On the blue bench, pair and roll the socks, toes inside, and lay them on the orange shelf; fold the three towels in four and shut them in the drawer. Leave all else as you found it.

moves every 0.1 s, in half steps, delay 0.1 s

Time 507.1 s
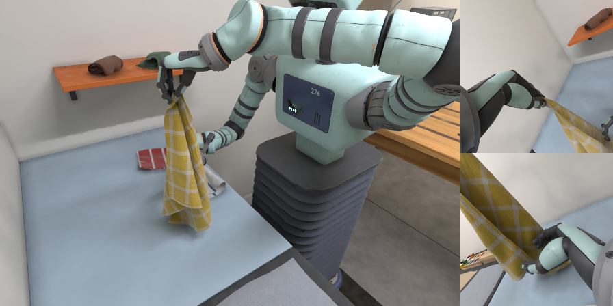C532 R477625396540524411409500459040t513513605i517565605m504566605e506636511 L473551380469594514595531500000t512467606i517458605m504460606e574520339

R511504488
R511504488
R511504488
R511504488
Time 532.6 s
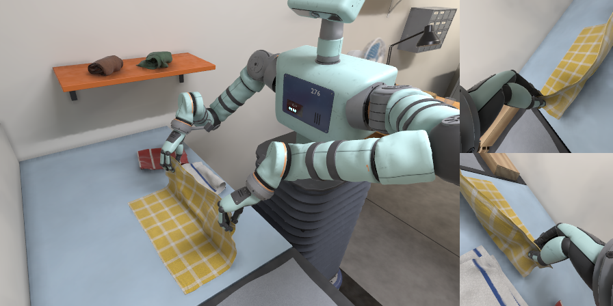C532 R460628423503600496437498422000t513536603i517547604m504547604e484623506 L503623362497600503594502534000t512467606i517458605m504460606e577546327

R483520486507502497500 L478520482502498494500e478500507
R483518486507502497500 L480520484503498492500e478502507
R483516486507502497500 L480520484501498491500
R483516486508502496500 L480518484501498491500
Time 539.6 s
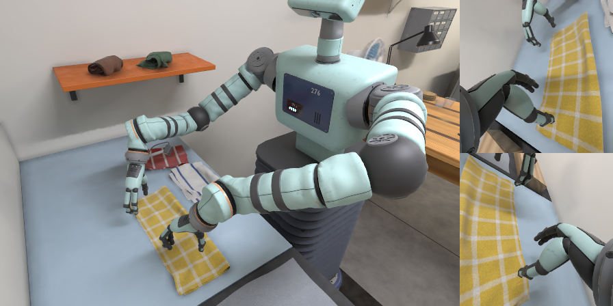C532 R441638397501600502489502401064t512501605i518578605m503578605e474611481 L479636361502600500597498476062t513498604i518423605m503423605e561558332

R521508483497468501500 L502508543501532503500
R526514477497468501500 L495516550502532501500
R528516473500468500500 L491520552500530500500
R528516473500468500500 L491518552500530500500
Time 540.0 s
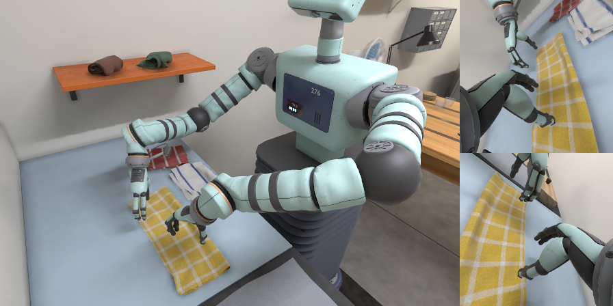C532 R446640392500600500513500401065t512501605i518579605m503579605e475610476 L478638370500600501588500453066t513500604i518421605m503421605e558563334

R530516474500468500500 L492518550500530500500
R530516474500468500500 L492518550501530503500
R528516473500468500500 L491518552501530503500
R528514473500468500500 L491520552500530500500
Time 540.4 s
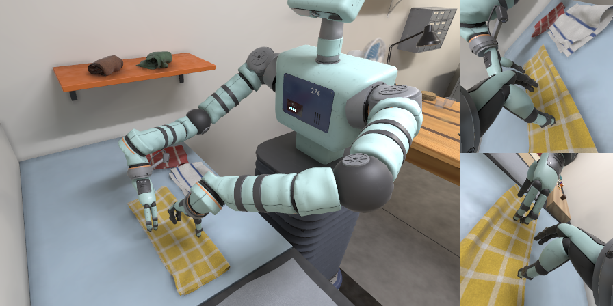C532 R452643386500600500538500407066t512501605i518579605m503579605e476608468 L476641382500600501575501434066t513500604i518421605m503421605e553571338

R528514473500468500500 L492520550500530500500
R526514477500470500500 L493516546500528500500e472524527
R516510487499482502500 L497510529500516500500
L499504512
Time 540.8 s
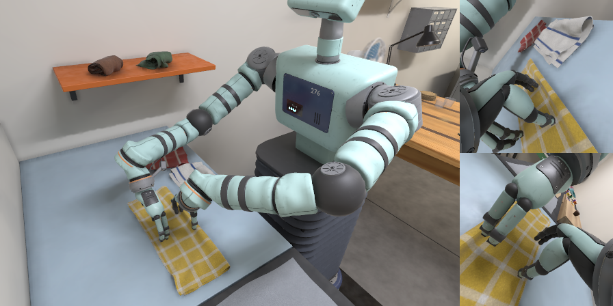C532 R458646380501600500558500419066t512501605i518579605m503579605e478605460 L474645392500600501559500419066t513500604i518421605m503421605e547577343

hold
R502500501
hold
hold
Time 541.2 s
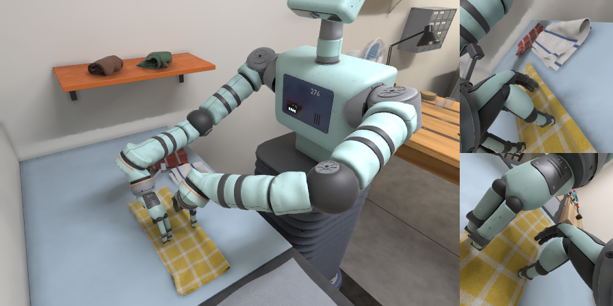C532 R458646380500600500559500419066t512501605i518579605m503579605e478605460 L474645393500600501559500419066t513500604i518421605m503421605e547577343

L501502498
R500500500 L501502498
hold
hold
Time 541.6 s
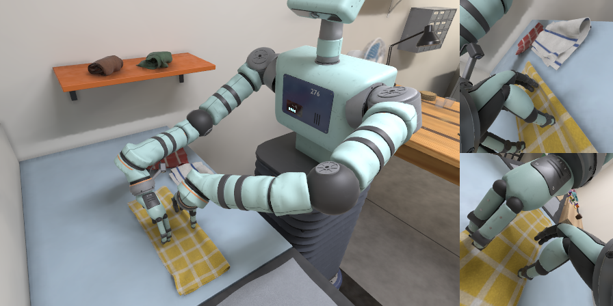C532 R457646380500600500559500419066t512501605i518579605m503579605e478605459 L473645392500600501559501419066t513500604i518421605m503421605e547577343

hold
R502508504 L502508501
R502514504 L502516501
R503516502 L502520501
R503518502499500497500 L502518501501500503500
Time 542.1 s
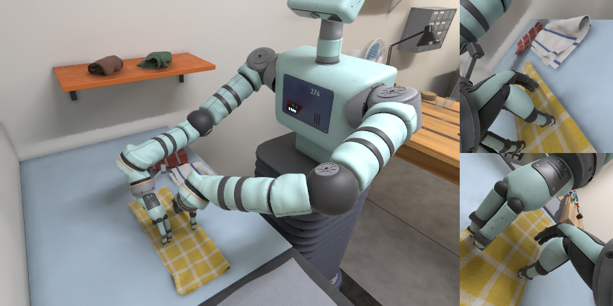C532 R457648380500600500559500419066t512501605i518579605m503579605e479605460 L474647392500600501559500419066t513500604i518421605m503421605e547579344

R502518504 L502518501
R502516504 L503518499502500501500
hold
hold
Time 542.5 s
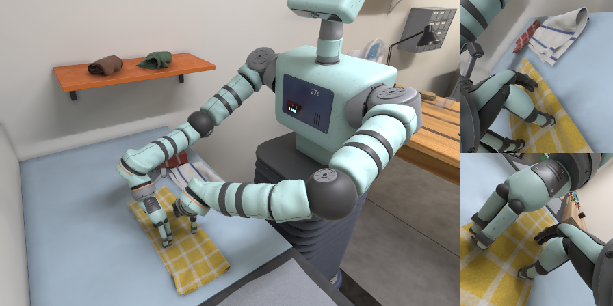C532 R458651380501600499559499419066t512500605i518579605m503579605e479606459 L474651392499600502559502419066t512500604i518421605m503421605e548581344

R502506501t501502500i500498500m500497500 Lt500497500i500503500m501503500
Rt501506500i500497500m500498500 Lt501493500i499504500m501502500
Rt501513500i500492500m500496500 Lt501486500i499508500m500505500
Rt501519500i499489500m500493500 Lt501482500i499510500m500506500
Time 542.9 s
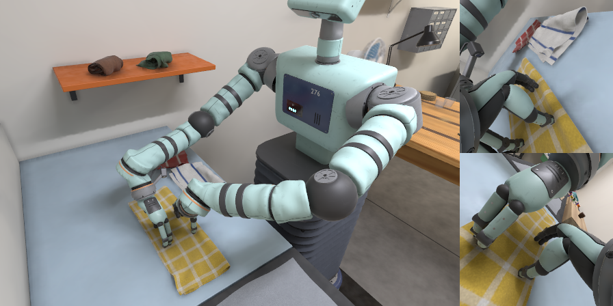C532 R458651380501600500559499419057t512506605i518573605m503577605e479606459 L474651392499600501559502419054t513493604i517427605m503425605e548581344

Rt501517499i500489500m500492500 Li500509500m500507500
Rt501513499i500492500m500492500 Li500507500m500506500
Rt501507499m500494500 Lm500505500
Rt500501500i500499500m500497500 Lt500500499i500501500m500502500
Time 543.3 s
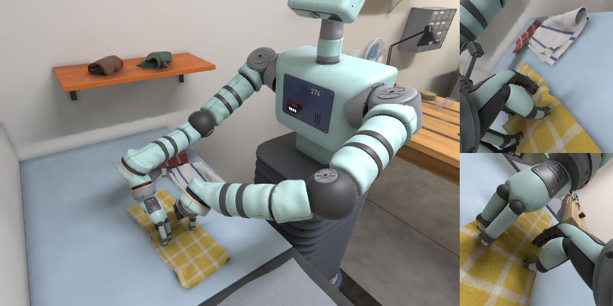C532 R458651380501600500559499419034t513520604i518564605m503568605e479606459 L474651392499600501559502419036t513482604i517435605m503431605e548581344

Rt500493501i500504500m500501501 Lt500506500i500496500m500499500
Rt500489501i500506500m500503501 Lt499510500i500494500m500497500
Rt500488501i500507500 Lt499510501i501494500
Rt500489500m500503500 Lt500509500
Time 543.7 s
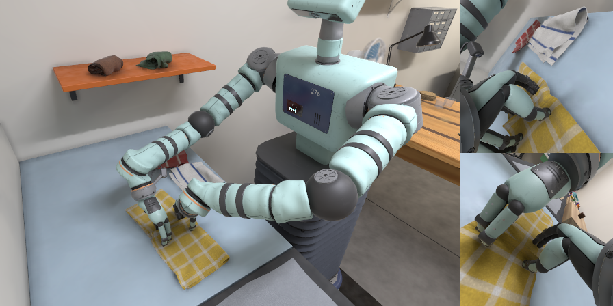C532 R458651380501600499559499419044t513513605i518569606m503569605e479606459 L474651392499600502559502419046t513489604i517430605m503429605e548581344

Rt500491500i500502500 Lt500507500
Rt500492499m500503500
Rt500499500i500498500m500499501 Lt500499500i500503500m500503500
Rt500506500m500499500 Lt500492500m500502500
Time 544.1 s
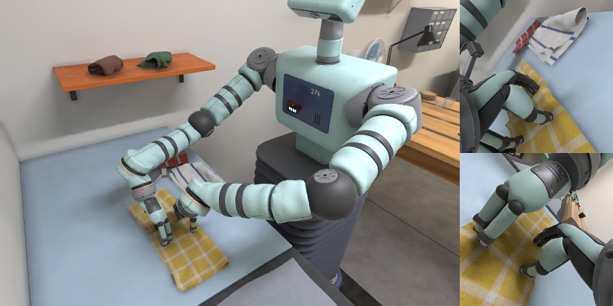C532 R458651380501600500559499419053t513505604i518571606m503571605e479606459 L474651392499600501559502419052t512494604i518429605m503429605e548581344

Rt501514500i500494500m500497500 Lt501485500i499507500m500504500
Rt501519498i500491499m500495499 Lt501480498i499510499m500505499
Rt501518498i500490499m500494500 Lt501483497i499510498m500506499
Rt501515497i500490498m500492499 Lt501488498i500509499m500506500
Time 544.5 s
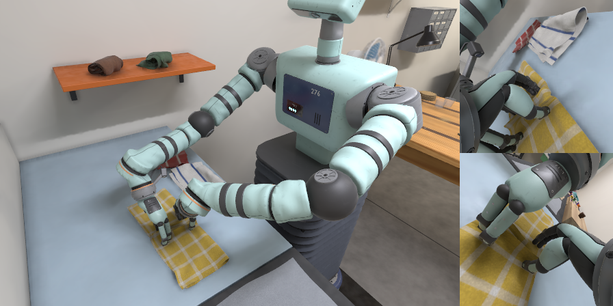C532 R458651380501600500559499419028t513523603i518562605m503565604e479606459 L474651392499600501559502419024t513475602i517440604m504435604e548581344

Rt500506499i500494499m500494500 Lt500496500i500504500m500505500
Rt500501500i500497500m500495500 Lt500500501
Rt500498501m500497501 L502502501t500506501i500497500m500501500
Rt500497501i500501501 Lt499510502i500495501m500498501
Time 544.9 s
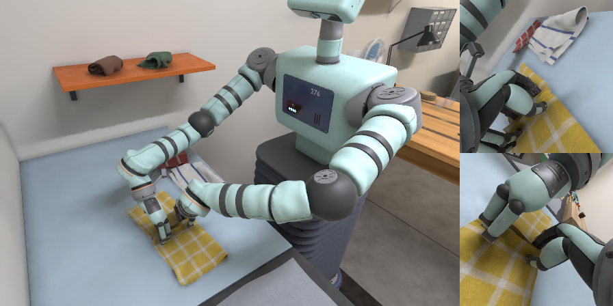C532 R458651380501600499559499419020t513527603i518558604m503560604e479606459 L474651392499600502559502419020t513474603i517443604m504439604e548582344

Rt499497501 Lt499511502i501494501
Rt499497501 Lt499510501
Lt500509500m500499500
Rt500497501 Lt500507500i500499500
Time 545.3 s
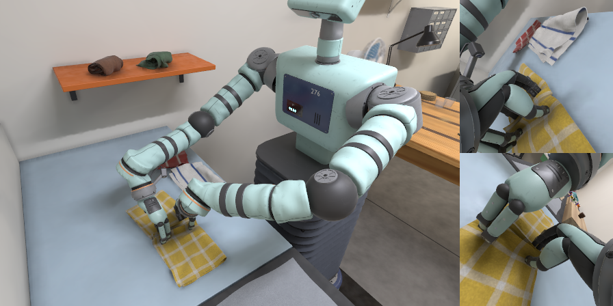C532 R458651380501600499559499419022t513524603i518558605m503559605e479606459 L474651392499600502559502419034t512483604i518437605m504437605e548581344

Lt500506500
Lt501498500i500502500m500501500
Rt500496501i500501501m500501501 Lt501489499i500506499m500503499
Rt500495501i500502501m500502501 Lt502483497i499510498m500505499
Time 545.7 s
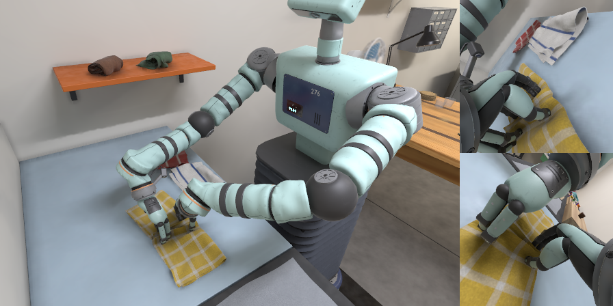C532 R458651380501600499559499419023t513523604i518559605m503559605e479606459 L474651392499600502559502419029t513481604i518440605m504438605e548581344

Rt500494500i500502500 Lt501483497i499510498m500505499
Rt500494501i500503500 Lm500505500
Rm500502501 Lt500497500i500502500m500503500
Rt500501500i500498500m500499500 Lt500498500i500502500m500503500
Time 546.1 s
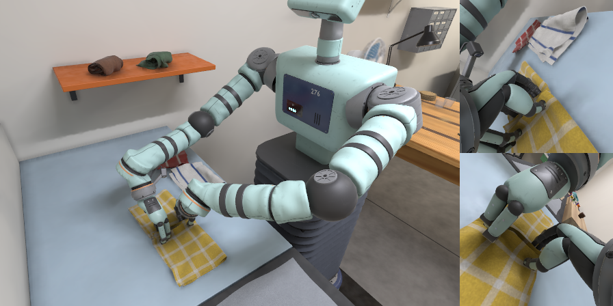C532 R458651380501600499559499419028t513519604i518560605m503559605e479606459 L474651392499600502559502419012t513470602i517448604m504443604e548582344

Rt500508499i500493499m500498500 Lt500501501i500500501
Rt501514497i500490498m500496499 Lt500502501
Rt501514497i500491498m500496499 Lt500503501
Rt501512497i500492498m500495499
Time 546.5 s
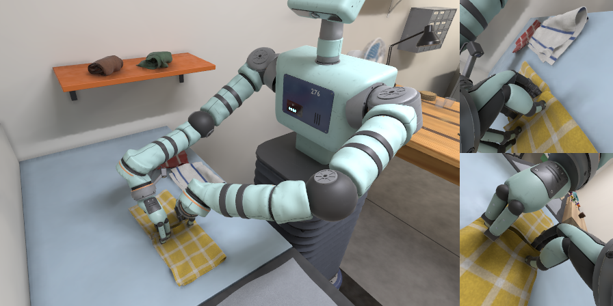C532 R458651380501600500559499419012t513529603i518553604m503556604e479606459 L474651392499600502559502419012t513471603i517448604m504445604e548582344

Lm500501501
Rt501507498i500494499m500497500 Lt500498500i500502500m500502500
Rt501508497i499493498m500497500 Lt500492498i500505498m500504499
Rm500497500 Lt501489497i500507498m500505499
Rt501507498 Lt501490497i500507498
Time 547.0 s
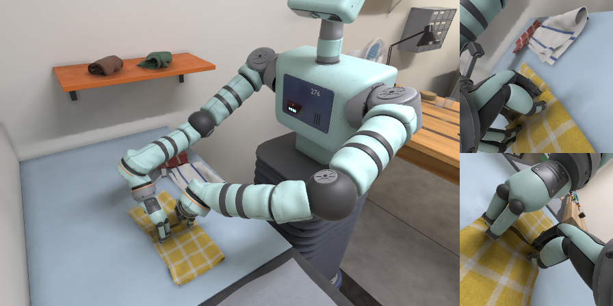C532 R458651380501600500559499419007t513533602i518551604m503553604e479606459 L474651392499600502559502419007t513469602i517450604m504447604e548582344

Rt501508498i500493498m500497500 Lt501492497m500503499
Rt501509497i500492498m500496499 Lt501492497i500506498m500503499
Li500506498
Rt501510497i500491498m500496499 Lt501491497
Ri500491497 Li500507498m500503500
Rm500495499
Rt501511496i499491497
Lt501490497i499508498m500504499
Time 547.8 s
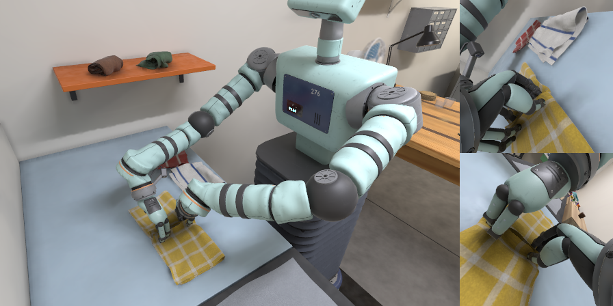C532 R458651380501600499559499419006t513532603i518550605m503551605e479606459 L474651392499600502559502419003t513467603i517452605m503451605e548581344

hold
Ri499490497 Lt501489496
Lt501488496i500509497m500504499
hold
Rt502512495i500490496m501495498 Lm500505498
Lt501487495
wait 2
Rt501512496 Lt501488495
Lt501489496
Lt501490496i500508497m501504498
Rt501510497i499492497m500496499 Lt500492498i500506498m501503499
Rt500502499i499498499m500499500 Lt500499500i500502500m501500500
Rt500495501i500503500m500502500 Lt499506501i500496500m500496500
Rt500493501i500504500m500502500 Lt499508501i500495500m500495500
Rt500493501m500502500 Lt499508501i500494500
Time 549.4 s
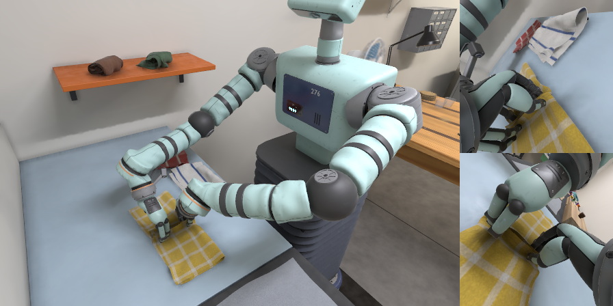C532 R458651380501600499559499419009t513530604i518551605m504552604e479606459 L474651392499600502559502419006t513469604i518451605m504449605e548581344

Rt500494501i500503501m500502501 Lt499507501
Rt500495501i500503501 Lt500506500i499496500
Rt500493501i500505501m500504501 Lt500507500i499496500m500499500
Rt500493501m500505501 Lt500507500i500498500m500498500
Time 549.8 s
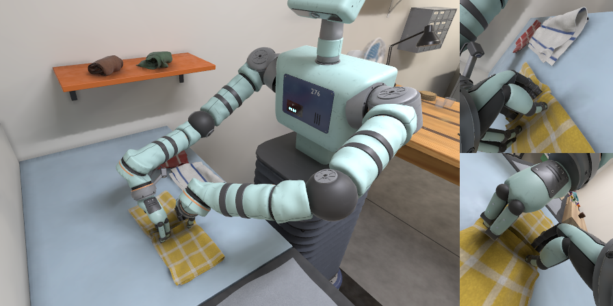C532 R458651380501600499559499419015t513526604i518553605m504553605e479606459 L474651392499600502559502419016t512475604i518445605m504446605e548581344

Rt500493501i500505500 Lt500506500
Rm500504501 Lt500505501
Lt500499500m500501500
Ri500501500 Lt501492499i500504499m500502500
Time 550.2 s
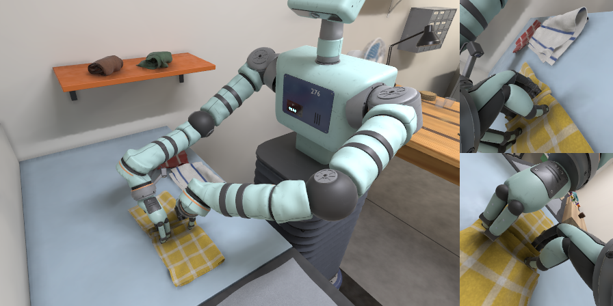C532 R458651380501600500559499419023t513522605i518558605m504557605e479606459 L474651392499600502559502419023t512480604i518444605m504445605e548581344

Ri500498500 Lt501485497i500508498m500504499
Rt500498500i500499500 Lt502484496i500509498m500504499
Rt500505499i500497500m500499500 Lt501491498i500505499
Rt501510498i500495499m500497499 Lt500498500i500501500
